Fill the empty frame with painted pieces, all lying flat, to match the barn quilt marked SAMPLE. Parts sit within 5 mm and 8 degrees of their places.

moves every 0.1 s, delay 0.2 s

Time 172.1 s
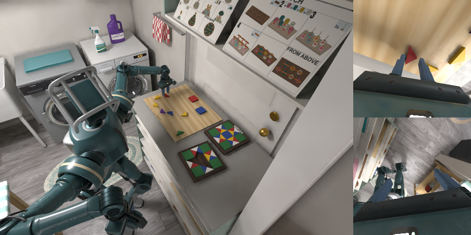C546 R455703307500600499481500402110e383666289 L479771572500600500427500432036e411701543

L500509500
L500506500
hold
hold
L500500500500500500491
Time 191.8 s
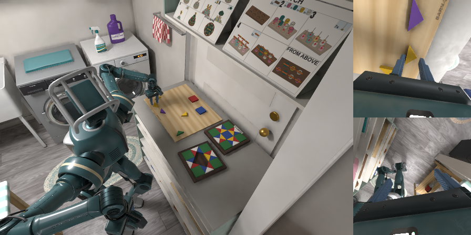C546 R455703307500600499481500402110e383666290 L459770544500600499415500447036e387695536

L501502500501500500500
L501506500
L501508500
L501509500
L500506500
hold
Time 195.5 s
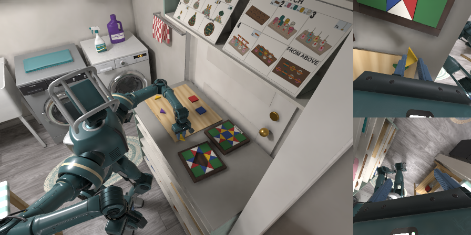C546 R455703307500600499481499402110e383666290 L508764452500600500411500454029e474714522

L527501452500502500500
L526502453
L523506457500502499500
L520509462
L516509473499501499500
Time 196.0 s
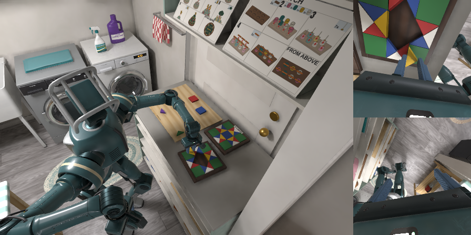C546 R455703307500600499481499402110e383666290 L522765427499600501410500456029e490716497

L511507483
L505504492
hold
hold
hold
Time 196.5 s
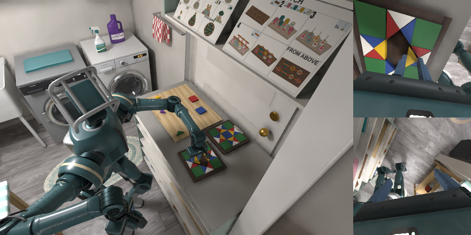C546 R455703307500600499481499402110e383666290 L528768416500600500410500457029e495718484

L500502500
L500504500499501499500
L500506500
L500506501
L500507500
L500506500
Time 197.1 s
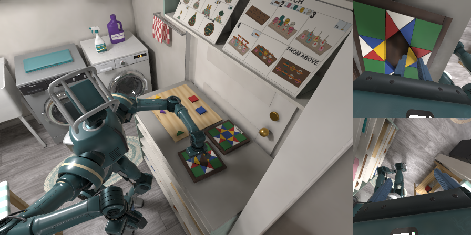C546 R455703307500600499481500402110e383666290 L528770416501600499409500458029e495719484

L499504499
L498501499
hold
L499500500
hold
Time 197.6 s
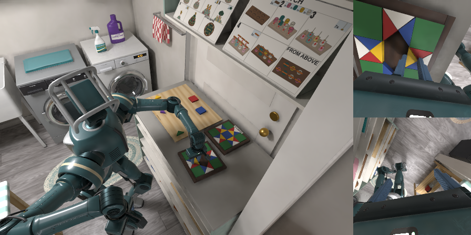C546 R455703307500600499481500402110e383666290 L527772416501600499409500458029e494720484

hold
hold
L500500500500500500504
hold
hold
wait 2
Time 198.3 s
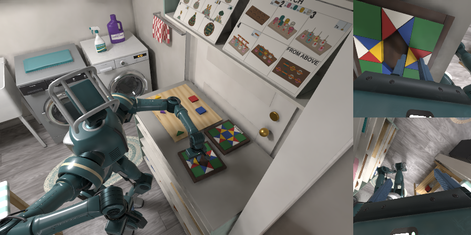C546 R455703307500600499481500402110e383666290 L527772416501600499409500458033e494720484

hold
L500495500
L499490502500499500500
L496488510500495500500
L491489520500491500500
L486490533500487500500
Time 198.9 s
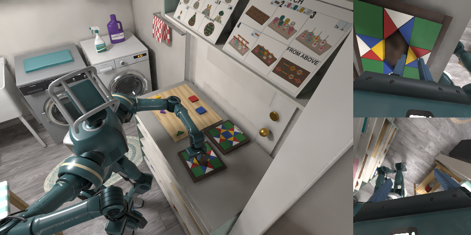C546 R455703307500600500481500402110e383666290 L527770416501600499410500457033e494719485

L482492543500485501503
L478496550500484501500
L477499553500484501500
L477500554500485500500
L477501554501485501500
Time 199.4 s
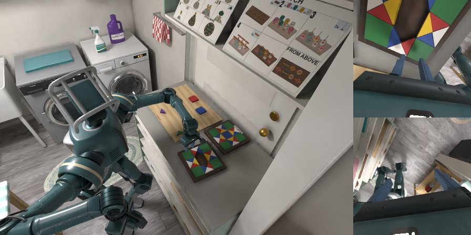C546 R455703307500600500481500402110e383666289 L518766437501600499423500436036e488717503

L476500554501484501500
L476500553500484501500
L477500553500484500500
L477500554500485501500
L477500554500485501500
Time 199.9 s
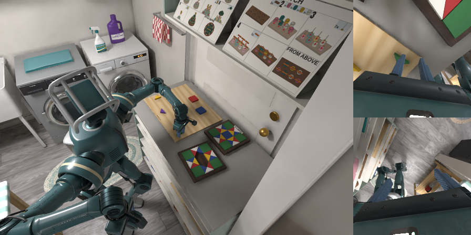C546 R455703307500600500481500402110e383666289 L506766466501600499445500417036e467715527

L477500553500484501500
L477500553501484500500
L477500553501484500500
L477500553500484501500
L477500553500484501500e449485504
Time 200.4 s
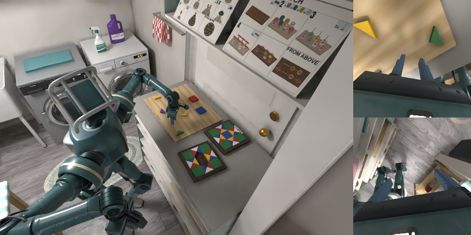C546 R455703307500600500481500402110e383666289 L494766494501600500471500404036e439706542

L477500554500485500500e451489500
L477500553500485500500
L477500553500484500500
L477500553501484500500
L477500554501484500500
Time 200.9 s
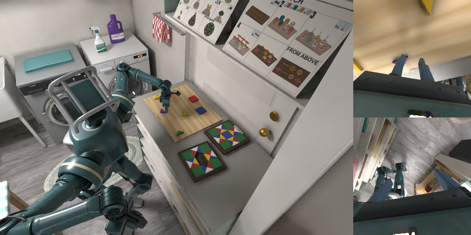C546 R455703307500600499481500402110e383666289 L482766522500600499499499400036e412698543

L477500553500485501500e477496494
L477501553500485501500e483499495
L478503552501484500500e487500496
L479506548501484500500
L482509541501485500500
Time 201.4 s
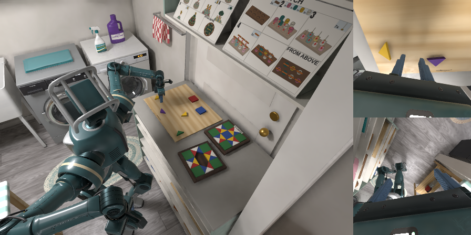C546 R455703307500600500481500402110e383666289 L470766551500600499528499404036e398694540

L487510530501487500500
L492508520500490500500
L496504510500494500500
hold
L500500500
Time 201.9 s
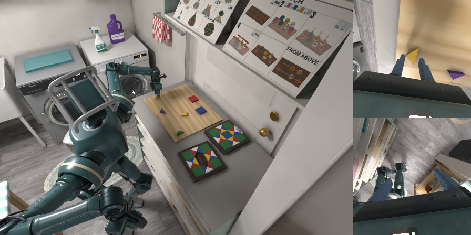C546 R455703307500600500481500402110e383666289 L462770568500600499549499413036e396694539

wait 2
L500503500
L500507500
L500509500501501500500
L500509500
L500506500500500500500
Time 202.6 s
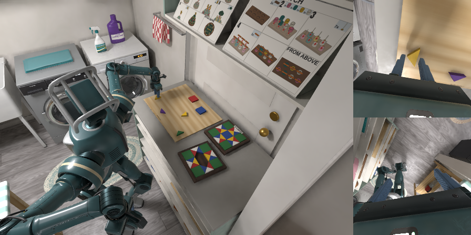C546 R455703307500600499481500402110e383666289 L462772568500600500550500413036e396694540

hold
L500500500
L500500500500500500491
hold
L500500500
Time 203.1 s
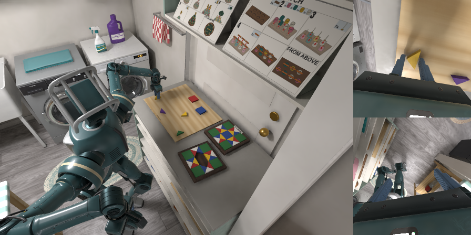C546 R455703307500600499481499402110e383666289 L462774568500600500550500413036e397695540

hold
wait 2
L500492500
L501484499e495499498
L504481491e495499498
L510484481
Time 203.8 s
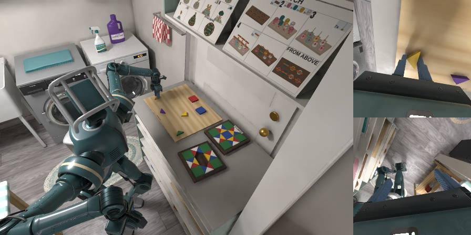C546 R455703307500600499481499402110e383666289 L462773568500600500550500413029e396694540

L516487470500501500500
L521489461
L524494455500501501500
L525498452e517504506
L525500452500501500500e520506506
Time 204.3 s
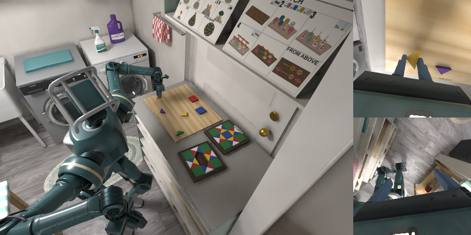C546 R455703307500600499481499402110e383666290 L468765556500600501549500413029e397693539

L525500452e525506506
L525501452e529507506
L525500452499501500500e532510506
L525500452e536513505
L526500452500501500500e541514503
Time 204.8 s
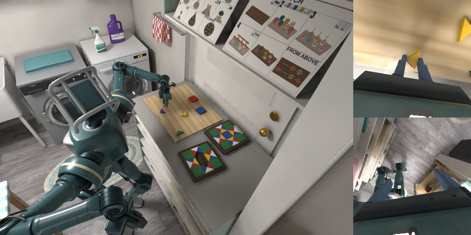C546 R455703307500600499481499402110e383666290 L482764531500600501548501412029e409695543

L526500452500501500500
L525500452500501500500
L525500452
L525500452500501499500
L525500452
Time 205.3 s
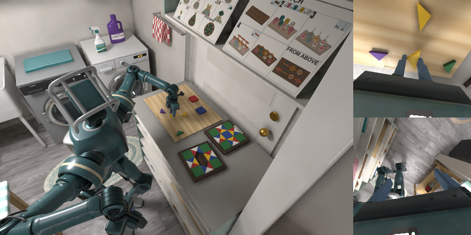C546 R455703307500600499481499402110e383666289 L495764505500600501546501411029e431703543

L525500452500501500500
L526500452
L526500452500501500500
L525500452e545509469
L525500452499501499500
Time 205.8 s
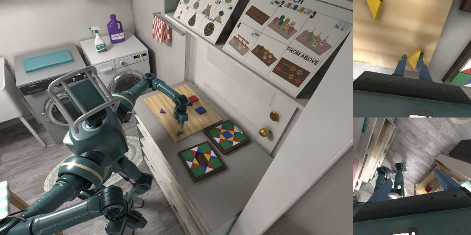C546 R455703307500600499481499402110e383666289 L508764479500600501545501411029e457712534

L525500452
L525501452500501500500
L525502452
L525503453500501499500
L523506457500501499500
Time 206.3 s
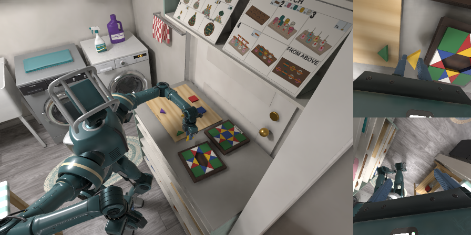C546 R455703307500600499481499402110e383666289 L521764454500600500544500410029e479717516

L519508463
L514509473500501499500
L510507483
L505504492
L502501497499500500500
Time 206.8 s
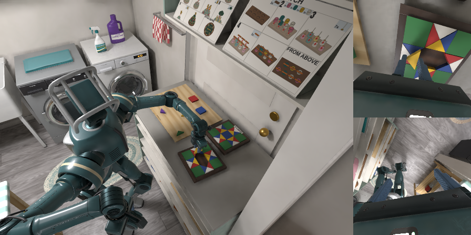C546 R455703307500600499481499402110e383666289 L532768433500600501542501409029e491719495

L500500500
hold
hold
hold
L500501500
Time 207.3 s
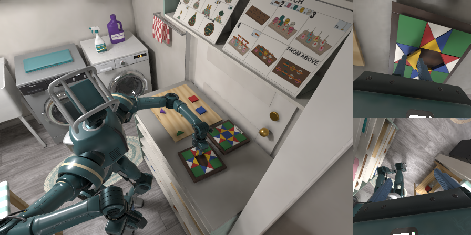C546 R455703307500600499481500402110e383666289 L533769431500600500542500409029e492720493

L500503501499501500500
L500505501
L500506500
L500507500
L500506500
L499504502
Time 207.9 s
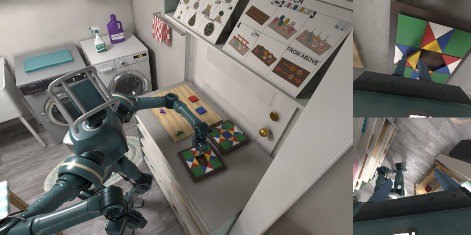C546 R455703307500600499481500402110e383666289 L533771431500600499541499409029e491721494

hold
L499501502
hold
hold
hold
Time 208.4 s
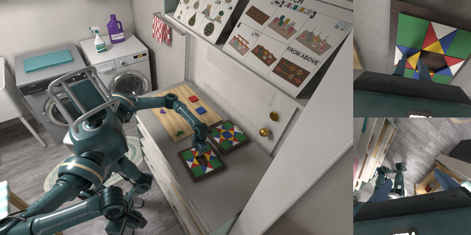C546 R455703307500600499481500402110e383666289 L533772432500600499541499409029e491721494

L500499500500500500504
hold
hold
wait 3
L500495500
L500491501500499500500
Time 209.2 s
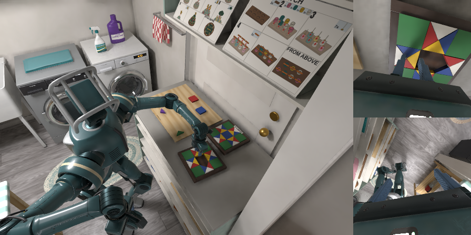C546 R455703307500600499481500402110e383666289 L533772432500600499541499409033e491721495

L498488510500497500500
L496489521500496500500
L493491534500495500500
L491493544500493500503
L490496551500492500500
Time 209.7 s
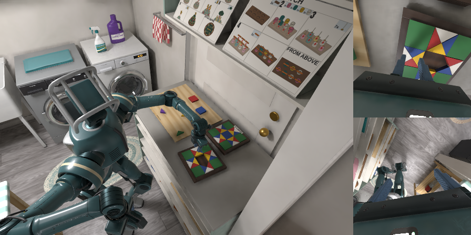C546 R455703307500600500481500402110e383666289 L532767438500600499545499411033e489720498

L489498554500493500500
L489500555500493501500
L489500555501493501500
L489500555501492501500
L489500554500493500500
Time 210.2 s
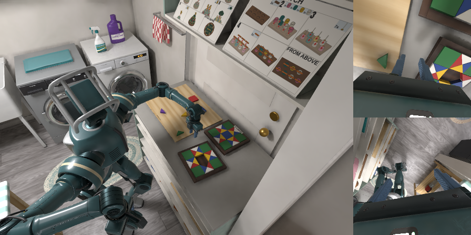C546 R455703307500600500481500402110e383666289 L526766465500600499557499418036e476717519

L490500554500493500500
L490500555501493500500
L490501555501492501500
L489503553500492501500
L490506549500493500500
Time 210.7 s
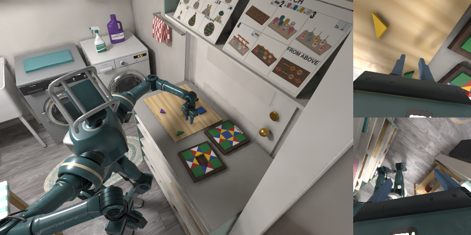C546 R455703307500600500481500402110e383666289 L521766494501600500567500426036e459713533

L492509543500493500500
L494510531500494500500
L496508520501495500500
L498504510
hold
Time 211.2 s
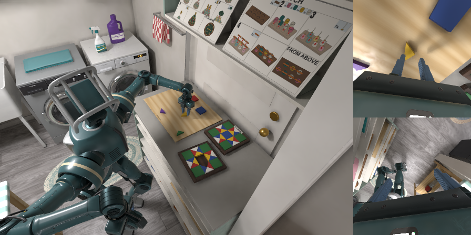C546 R455703307500600500481500402110e383666289 L517770516500600500576500435036e446709540

hold
hold
L500504500
L500507500
L500510500
L500509500
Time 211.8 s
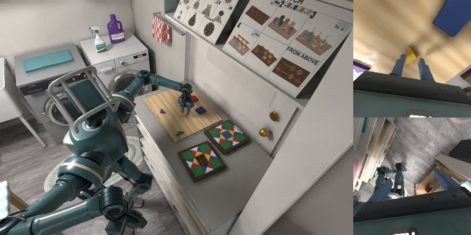C546 R455703307500600499481500402110e383666289 L516771518500600500577500436036e445709540

L500506500
hold
hold
L500500500499500500491
hold
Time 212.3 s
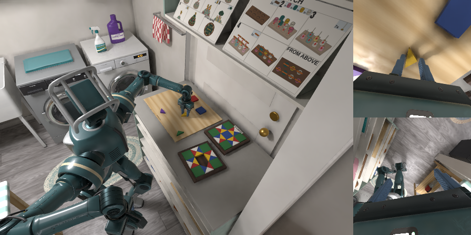C546 R455703307500600499481500402110e383666289 L516774518500600500577500436036e445710540

hold
hold
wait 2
L500491500
L500483498
L503481490500501500500
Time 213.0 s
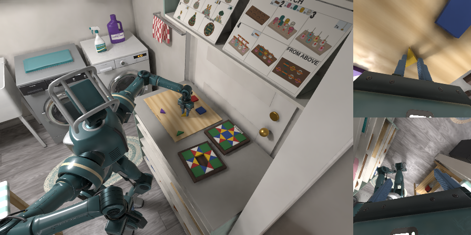C546 R455703307500600499481500402110e383666289 L516774518500600500577500436029e445709540

L505484479500503500500
L509486466500505500500
L511489457500506500500e525504490
L513493450500506500500
L513497447500506500500
